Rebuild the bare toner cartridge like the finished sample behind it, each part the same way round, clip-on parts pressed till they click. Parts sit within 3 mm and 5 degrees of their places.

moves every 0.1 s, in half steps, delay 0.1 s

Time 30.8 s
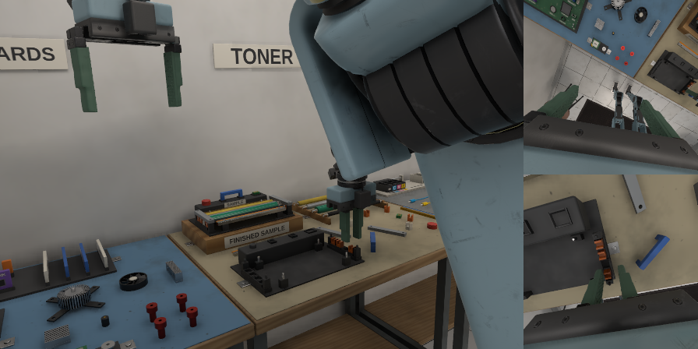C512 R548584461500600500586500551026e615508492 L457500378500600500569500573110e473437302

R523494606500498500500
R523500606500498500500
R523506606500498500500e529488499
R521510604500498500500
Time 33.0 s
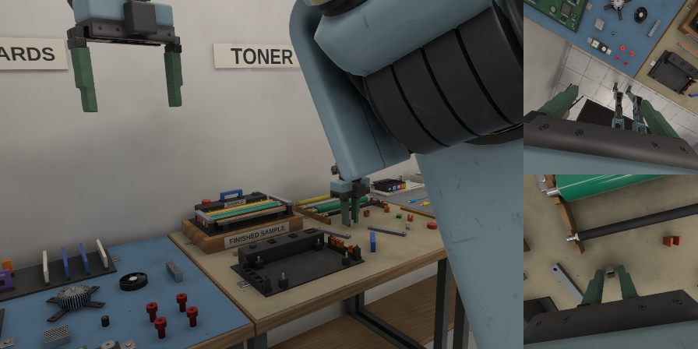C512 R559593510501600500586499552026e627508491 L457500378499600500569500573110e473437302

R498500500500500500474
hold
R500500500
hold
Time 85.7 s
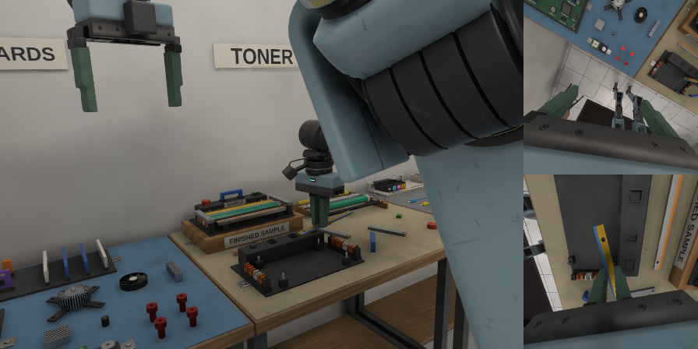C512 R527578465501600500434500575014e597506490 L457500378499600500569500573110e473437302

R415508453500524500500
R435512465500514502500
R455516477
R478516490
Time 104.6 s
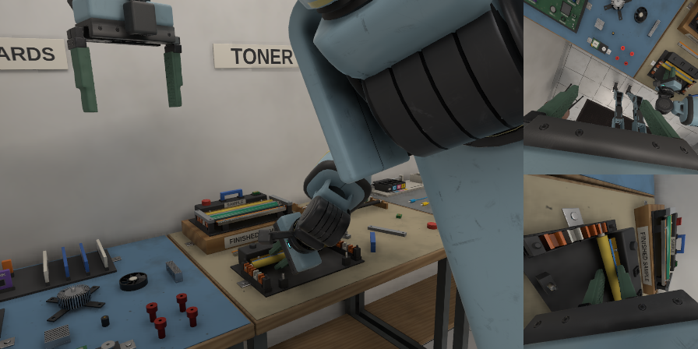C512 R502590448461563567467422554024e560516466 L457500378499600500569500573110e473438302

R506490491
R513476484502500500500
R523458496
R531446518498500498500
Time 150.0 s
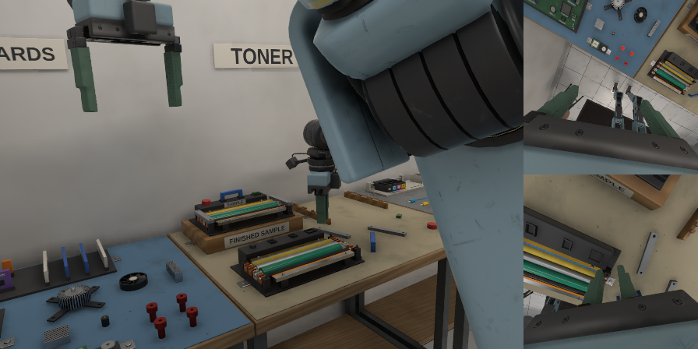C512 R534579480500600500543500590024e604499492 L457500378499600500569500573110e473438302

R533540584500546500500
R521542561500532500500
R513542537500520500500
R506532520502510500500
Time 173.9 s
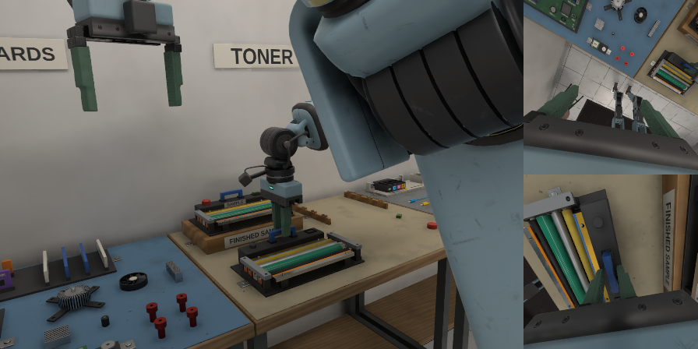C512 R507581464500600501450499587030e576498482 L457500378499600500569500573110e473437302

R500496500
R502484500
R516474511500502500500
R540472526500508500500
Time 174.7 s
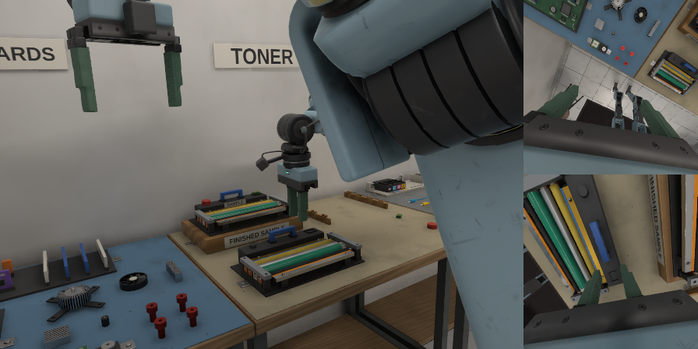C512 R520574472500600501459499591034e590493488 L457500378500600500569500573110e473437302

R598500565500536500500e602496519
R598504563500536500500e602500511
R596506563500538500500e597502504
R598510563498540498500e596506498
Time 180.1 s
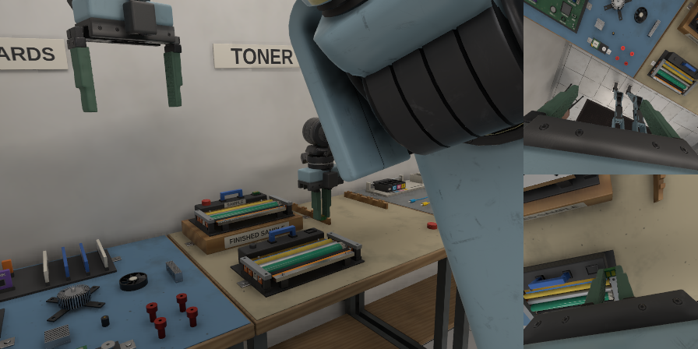C512 R531578478501600500585499552019e601495491 L457500378499600500569500573110e473437302

R476514485
R491514494
R498508500
hold
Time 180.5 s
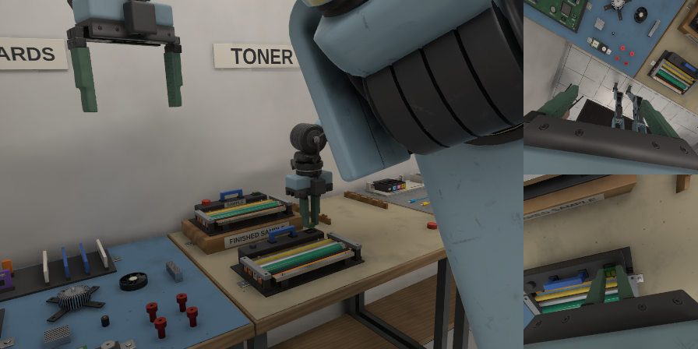C512 R525581474501600500586499551019e594497490 L457500378499600500569500573110e473437302

hold
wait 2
R500502500500502500500
R500504500
R500510500
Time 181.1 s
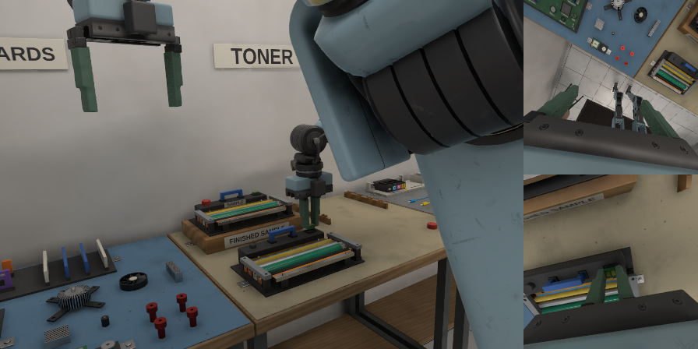C512 R525581474501600500586499550019e594497490 L457500378499600500569500573110e473437302

R500514500
R500512500
hold
hold
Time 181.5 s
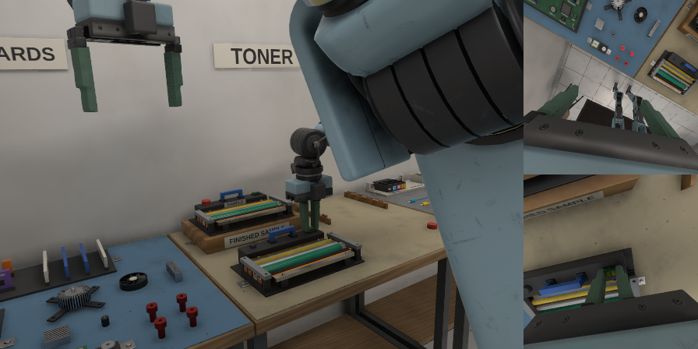C512 R525583474500600501586499550019e594498490 L457500378499600500569500573110e473437302

R500502502500500500510
R500502500500500500507
hold
hold
R502496500
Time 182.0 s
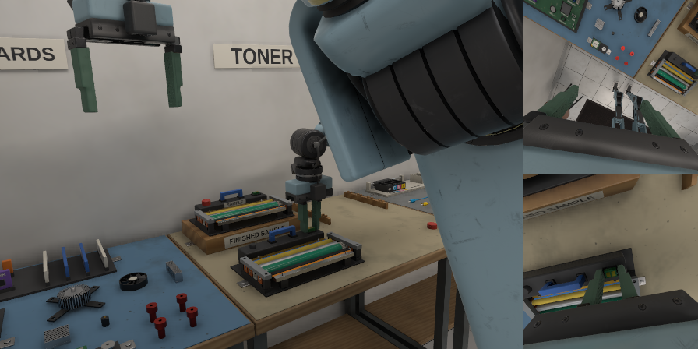C512 R525583474500600501586499550026e594498490 L457500378500600500569500573110e473437302

R502486500
R500484500
hold
hold
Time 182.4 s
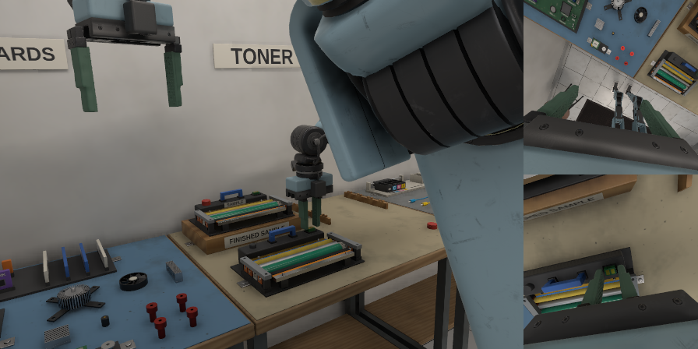C512 R525581474500600501586499550026e595497490 L457500378499600500569500573110e473437302

hold
R500500500500500500474
hold
hold
hold
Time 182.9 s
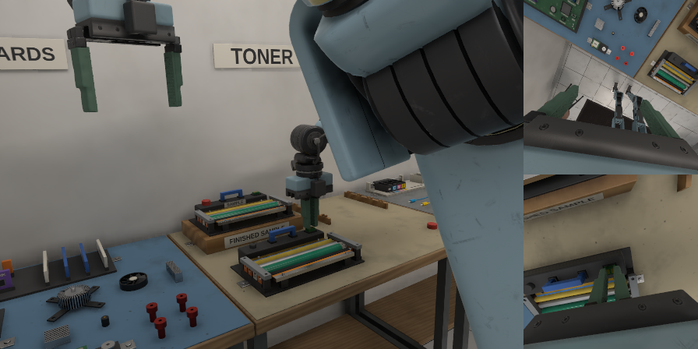C512 R525581474500600501586499550005e595497490 L457500378499600500569500573110e473437302

R500504500
R500508500
R500510500
hold
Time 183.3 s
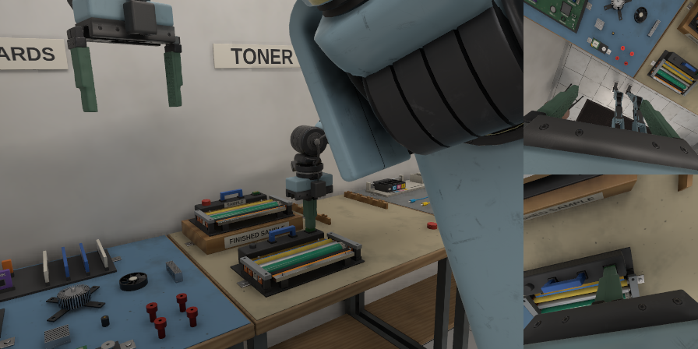C512 R525582474500600501586499550000e595498490 L457500378499600500569500573110e473437302

hold
hold
R500514500
R500520500
R500530500
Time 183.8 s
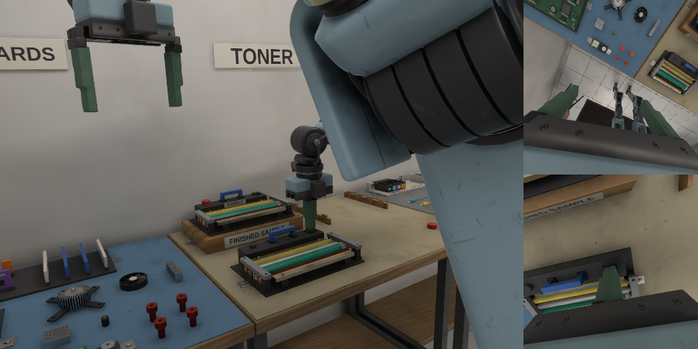C512 R525582474500600501586499550000e594498490 L457500378499600500569500573110e473437302

R500536500
hold
R500532500
R500520500e496502499
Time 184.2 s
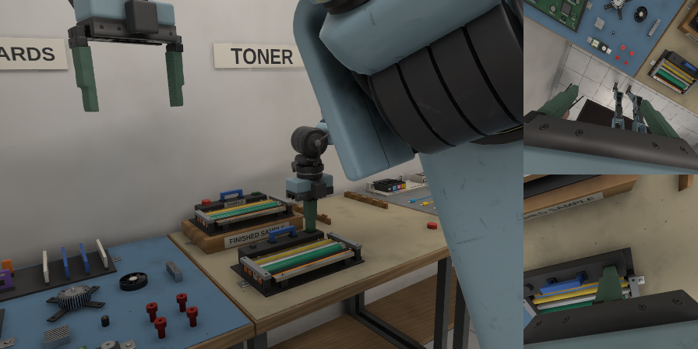C512 R525582474500600501586499550000e594498490 L458500377499600500569500573110e473437303

R500506500
R500504500
hold
R498504500
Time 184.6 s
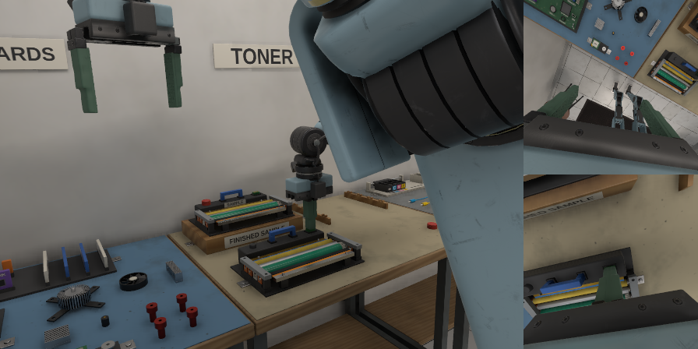C512 R525582474501600501586499550000e594497490 L457500378499600500569500573110e473437302

hold
R500502500500500500540
R508494501
R519484506500498500500
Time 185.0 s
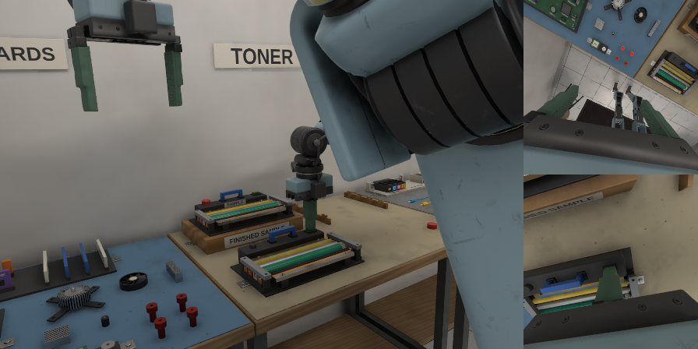C512 R525582474501600501586499550003e594497490 L457500378499600500569500573110e473437302

R542476512500494500500
R567478521500492500500
R592484528500486500500
R610490533498482500500
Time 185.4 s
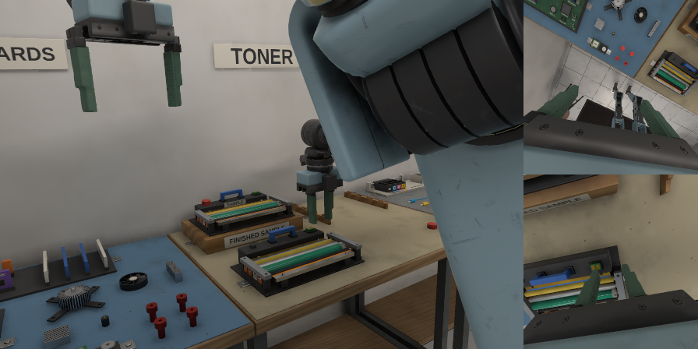C512 R534578477501600501584499554040e604494492 L457500378499600500569500573110e473437302

R618496535498480500500e622492501
R618500535500478500500e622494491
R616504532500476500500
R616506534500474498500
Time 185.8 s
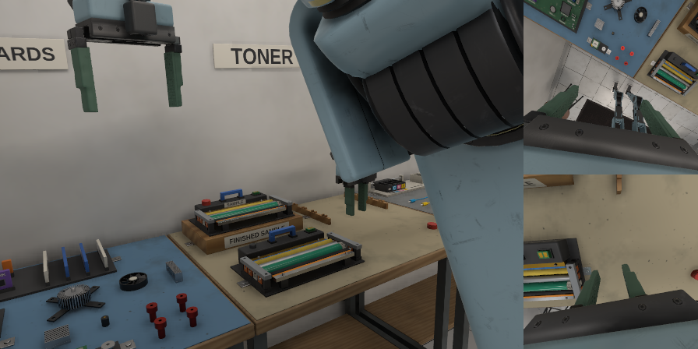C512 R559576484500600500575500566040e631493492 L457500378500600500569500573110e473437302

R618512535500476498500
R616516534500476498500
R616520532500478498500
R612524531500480500500
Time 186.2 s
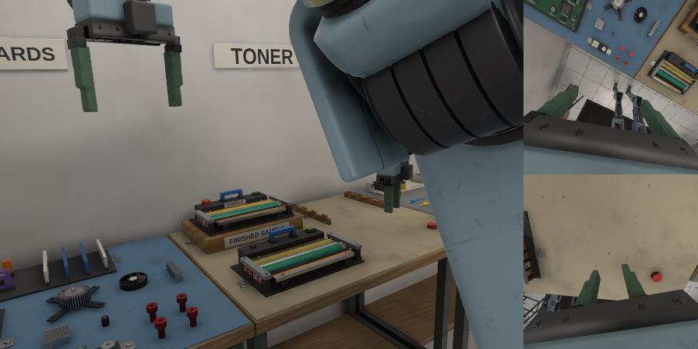C512 R585578491500600500562500579040e657496483 L457500378500600500569500573110e473437302

R600530529500482500500
R585534524500486498500
R560534517500492498500
R537534511500496500500
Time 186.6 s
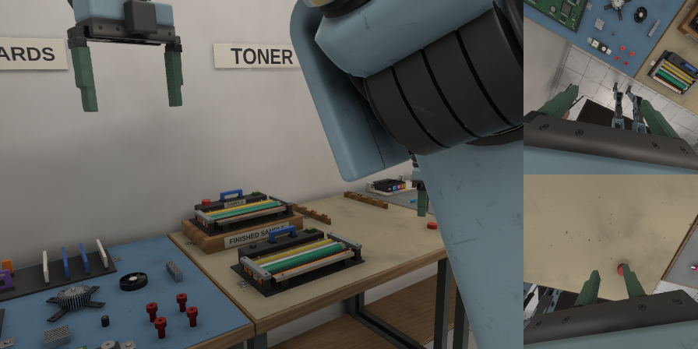C512 R607585497500600500551500586040e673499472 L457500378499600500569500573110e473437302

R517526507
R506518503
hold
hold
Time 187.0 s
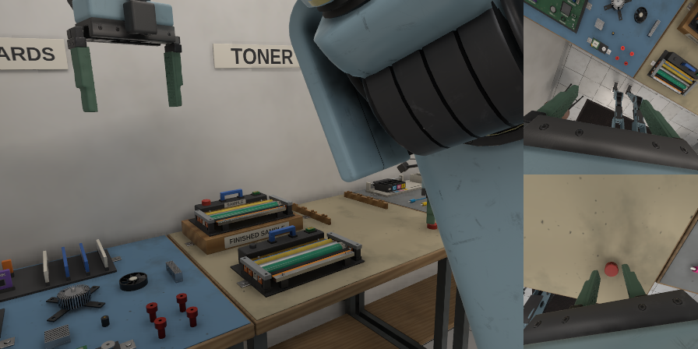C512 R613590499500600500549500587040e674499471 L457500378499600500569500573110e473437302

hold
R500500500
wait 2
R502510500
R504520499
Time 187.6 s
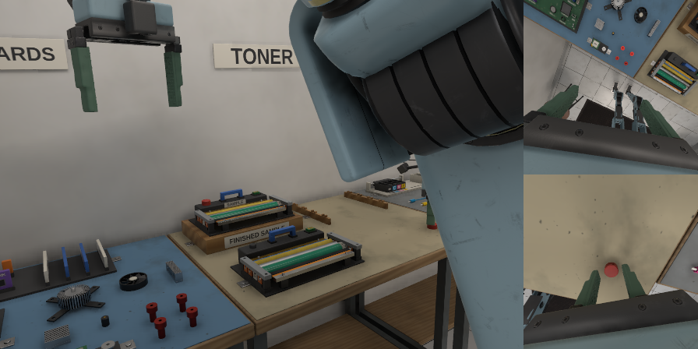C512 R613591499500600500549500587040e674499471 L457500378499600500569500573110e473437302

R502518498
R500512500
hold
hold
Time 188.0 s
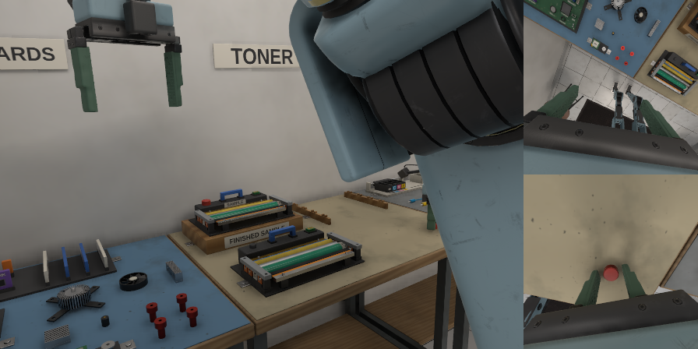C512 R613594498500600500549500587040e673499472 L457500378499600500569500573110e473437302

hold
R500500500500500500460
hold
hold
hold
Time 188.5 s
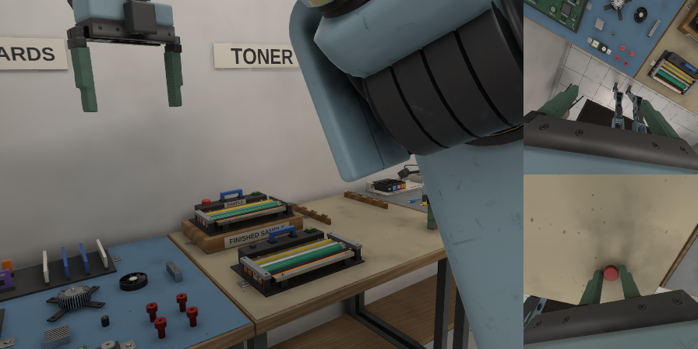C512 R613594499500600500549500587025e673499472 L457500378499600500569500573110e473437302

hold
hold
R500492500
R500478500
R489460496
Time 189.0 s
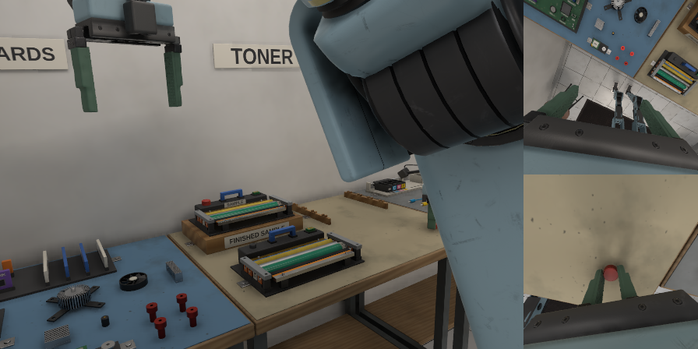C512 R613594499500600500549500587025e673499471 L457500378499600500569500573110e473437302

R468446488
R439442476
R411444467
R392452459
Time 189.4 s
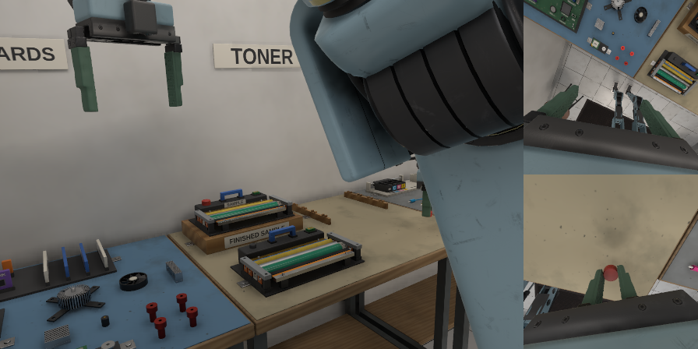C512 R606583496500600500549500587025e673498472 L457500378499600500569500573110e473437302

R384462458
R382470455e395484559
R382476455e386478554
R382480457e380480544
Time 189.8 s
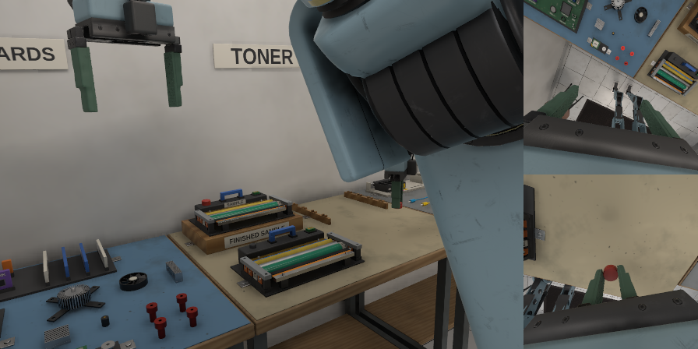C512 R581574487501600500549500587025e654496485 L457500378499600500569500573110e473437302

R380484455e373484535
R381488453
R380490455
R380492455
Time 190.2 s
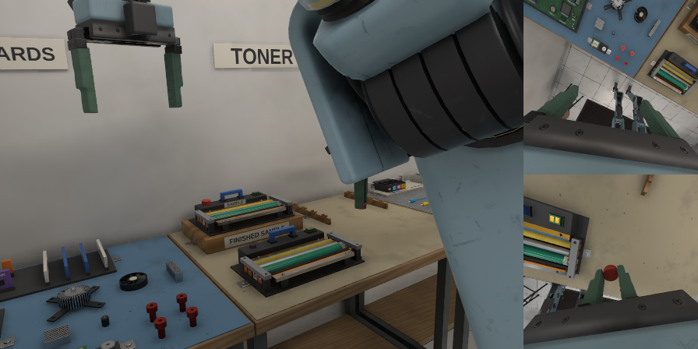C512 R555570477501600500549499587025e626493493 L457500378500600500569500573110e473438302

R380496455
R380498455e376500478
R380502455e378502469
R380506455e382508459
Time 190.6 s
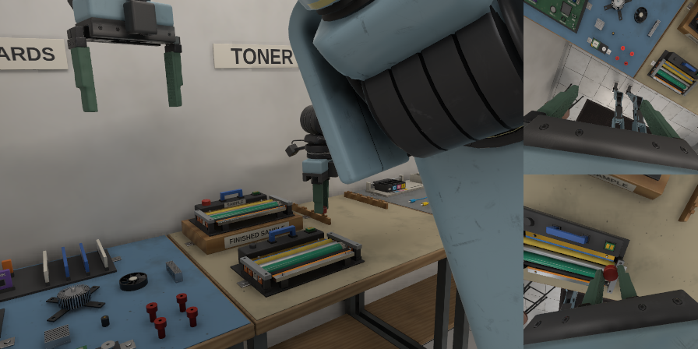C512 R528569468501600500549499587025e598493491 L457500378499600500569500573110e473438302

R381514453
R388518458
R403524463
R426530472
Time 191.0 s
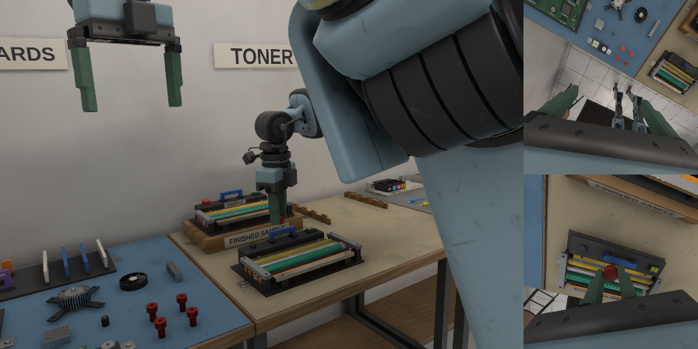C512 R502572458501600500549499587025e572496480 L457500378499600500569500573110e473438302

R448532482
R471530492
R488524498
R498514502
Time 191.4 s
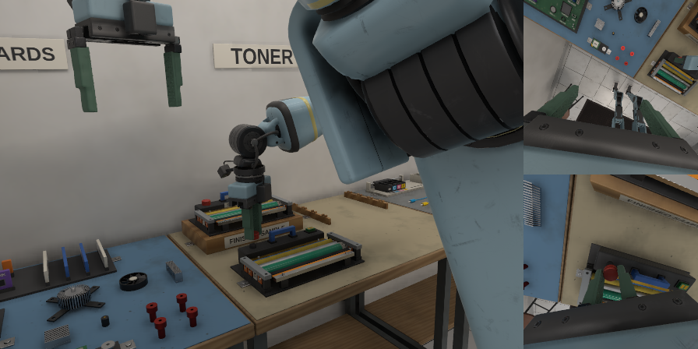C512 R489578453501600501549499587025e561502471 L457500378499600500569500573110e473438302

R500506502
hold
hold
hold
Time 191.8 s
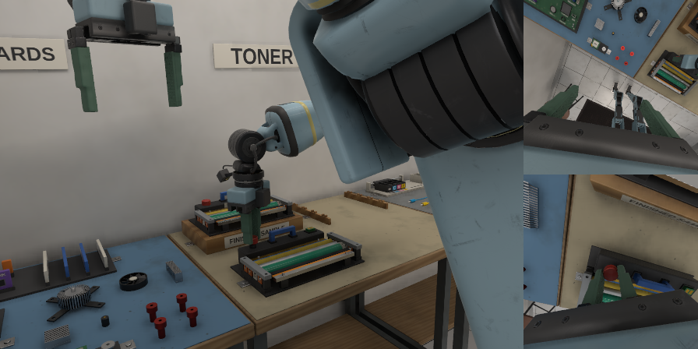C512 R489580454500600501549499587025e561503470 L457500378499600500569500573110e473438302

hold
R500502500
R500504500
R500510500
R500514500
R500512500
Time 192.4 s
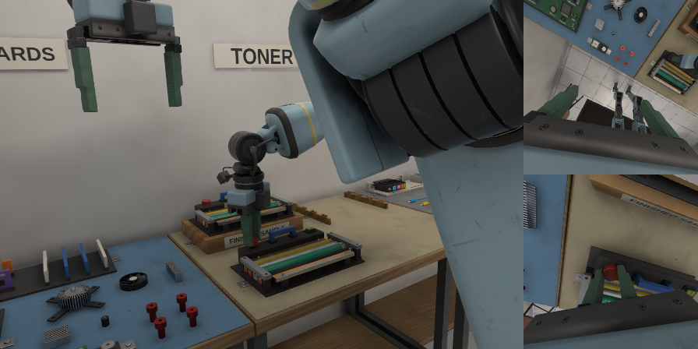C512 R489582454500600501549499587025e560504470 L457500378499600500569500573110e473438302

R500504500
hold
hold
R500512500
R500522500
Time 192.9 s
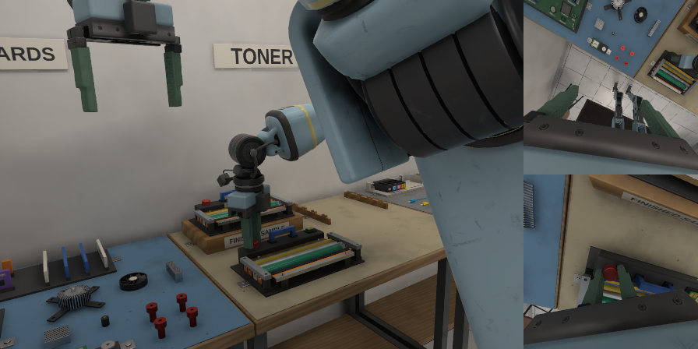C512 R489583454500600501549499587025e560505470 L457500378499600500569500573110e473438302

R500528500
R500534500
hold
R502526500
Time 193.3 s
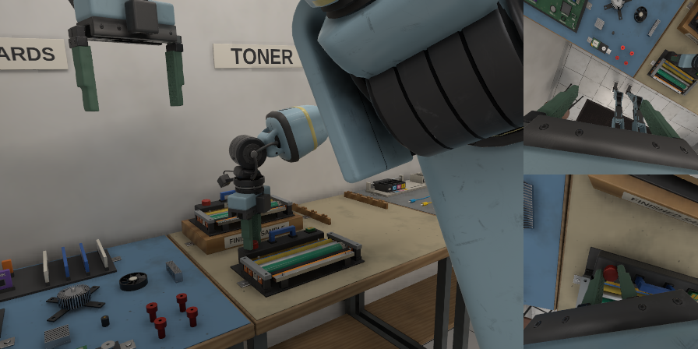C512 R489584454500600501549499587025e560505470 L458500377499600500569500573110e473438302

R500514500
R500504500
R500498500
R500492500
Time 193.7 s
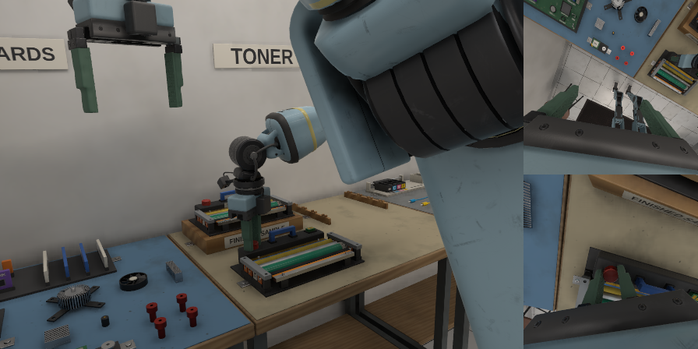C512 R489584454500600501549499587025e560506470 L457500378499600500569500573110e473438302

hold
R500490500
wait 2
R500490500500502500529
hold
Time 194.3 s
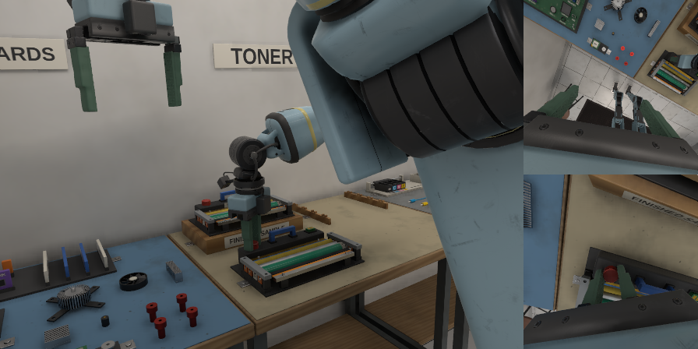C512 R489584454500600501549499587025e560505470 L457500378499600500569500573110e473438302

hold
hold
R502506498500500498500
hold
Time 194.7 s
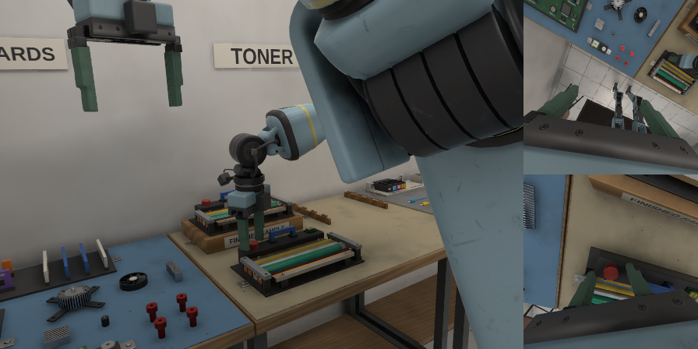C512 R489583454500600501549500587054e561505470 L457500378499600500569500573110e473438302

R500496500
R500486500
R506466503500498500500
R519444510
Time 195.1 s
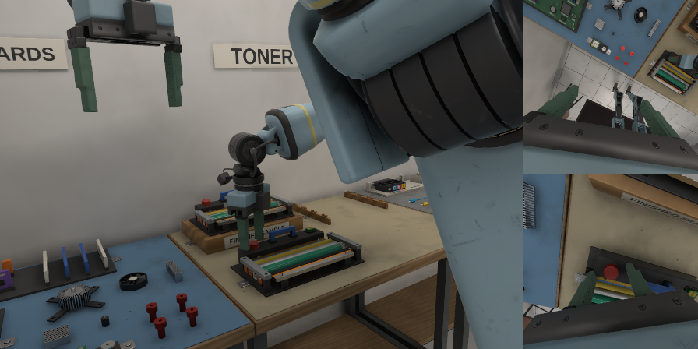C512 R489582454500600501549499587054e560504470 L457500378499600500569500573110e473438302

R539428518
R565424531e562444548
R584430540
R597442545
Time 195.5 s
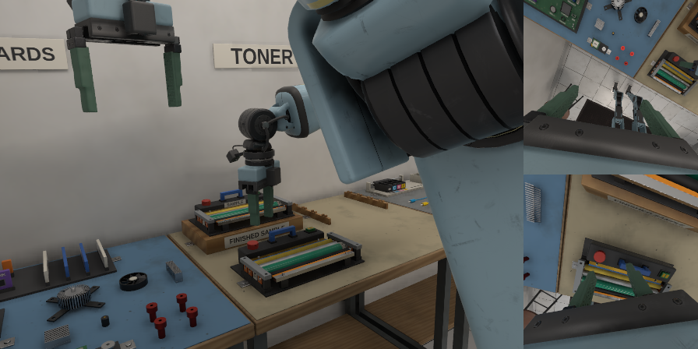C512 R497567457500600501549499587054e569494478 L457500378500600500569500573110e473438302

R605456546
R607464549
R609472549
R611480549
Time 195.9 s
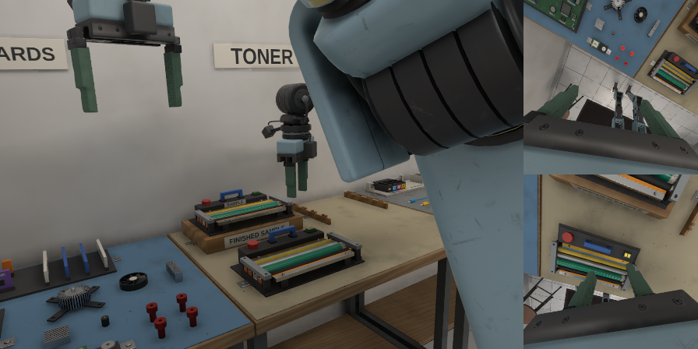C512 R520556467500600501549500587054e592487489 L457500378500600500569500573110e473437302

R610486551e619492516
R612494552e619496506
R610502551e620508498
R610510551e618516490
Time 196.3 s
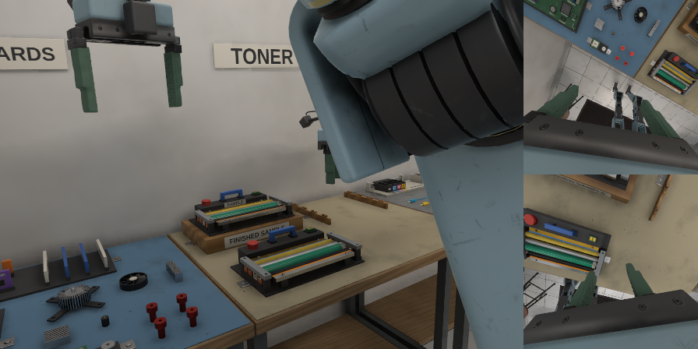C512 R544553478500600500549500587054e619486493 L457500378500600500569500573110e473437302

R601522548e607520484
R586532541e589520480
R564540528
R539542518
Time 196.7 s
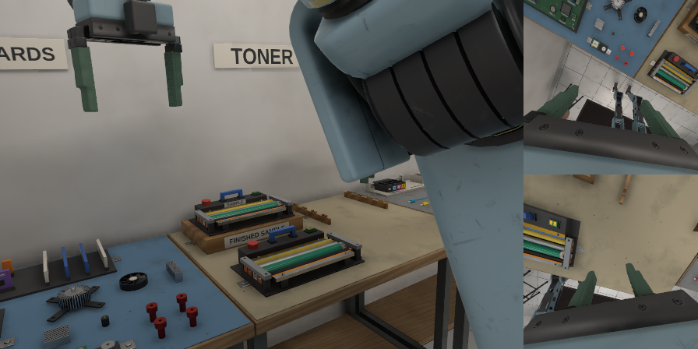C512 R566557488500600500549500587054e642490489 L457500378499600500569500573110e473437302

R520534510
R507524505500502500500
R500512502
hold
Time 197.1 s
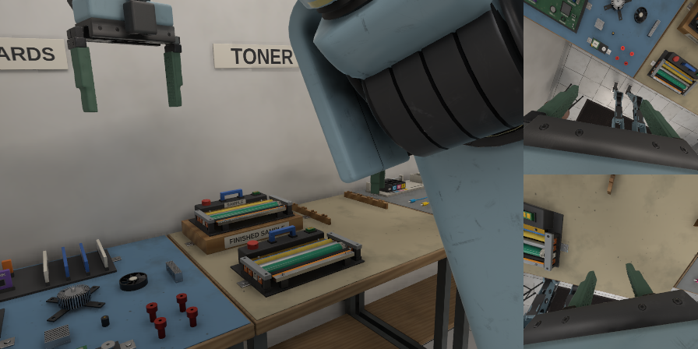C512 R572565491500600500549500587054e647493488 L457500378499600500569500573110e473438302

R500502498
hold
R500500500
hold
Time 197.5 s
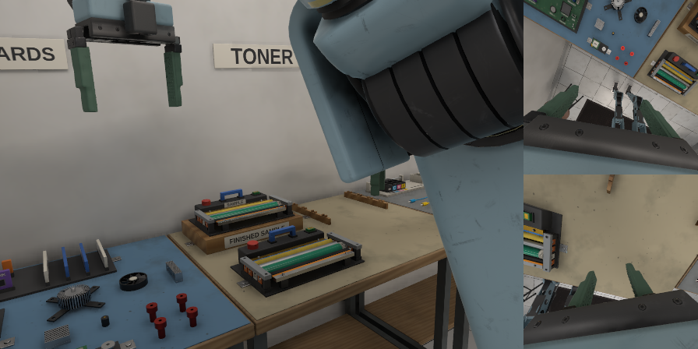C512 R572565491500600500549500587054e647493488 L457500378499600500569500573110e473437302

hold
hold
hold
hold
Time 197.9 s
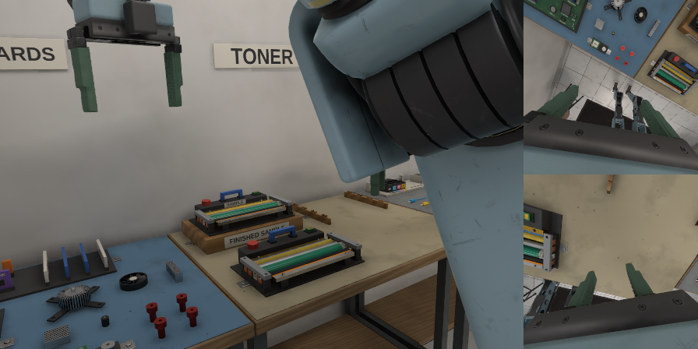C512 R572565491500600500550500587054e647493488 L457500378499600500569500573110e473437302

hold
hold
hold
hold
